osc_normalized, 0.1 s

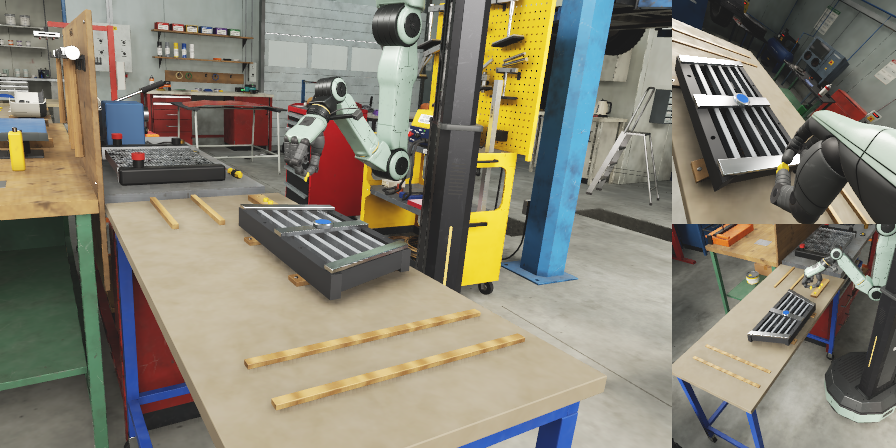R 312 301 135, 6 8 -100, 47 88 10, 3, tips 22 40 128, 24 68 131, 8 54 75, -14 51 67. Base. Camera 206 1646 398, 1 -96 -28, -100 -3 5

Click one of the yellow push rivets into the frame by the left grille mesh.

[-0.061, 0.086, 0.003, 0.001, 0.000, -0.037, 1.00, 0.000, 0.000, 0.000, 0.000, 0.000, 0.000, 0.000, 0.000, 0.000, 0.000, 0.000, 0.000, 0.000, 0.000, 0.000]
